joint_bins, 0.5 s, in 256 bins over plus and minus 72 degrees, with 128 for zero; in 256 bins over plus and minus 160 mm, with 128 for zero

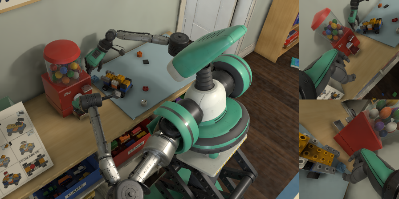R joints 105 6 -89 44 114 -61 -62, 678 61 62, 20 -1 -98, 0 100 -1, 29, tips 15 16 124, 15 78 125, 6 44 74, -10 40 66, -22 39 59. L joints 119 107 -77 133 102 -75 6, 394 334 178, 0 0 -100, -93 38 0, 29, tips 15 -17 124, 15 -77 125, 6 -44 74, -10 -41 66, -22 -39 60. Torso joints 145. Base. Camera -280 829 1140, 42 -55 -72, -75 -66 6

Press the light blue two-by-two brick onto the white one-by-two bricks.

125 128 128 127 128 131 126 67 128 131 128 128 126 128 128 128 128 128 128 128 128 128 128 128 128 128 128 128 128 128 78 128 128 128 128 128 128 128 128 128 128 128 128 128 128 128 128 128 128 128
